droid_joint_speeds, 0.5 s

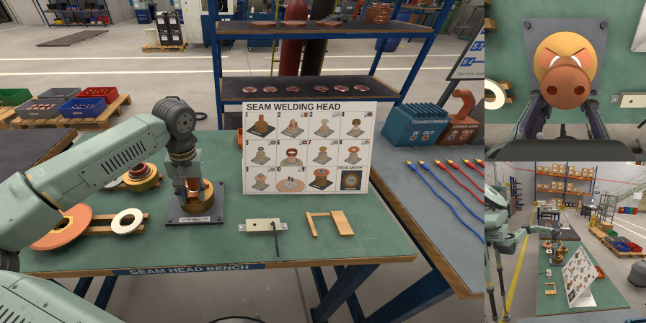R joints -74 99 79 115 77 96 138, 642 112 82, 0 0 -100, -2 -100 0, 40. Torso joints 619. Base. Head -4 40. Camera 241 -5 538, 76 -5 -64, -6 -100 0

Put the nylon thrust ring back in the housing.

[-0.47, 0.15, -0.25, 0.27, -0.29, 0.05, -0.60, 0.34, 0.000, 0.000, 0.000, 0.000, 0.00, 0.00]
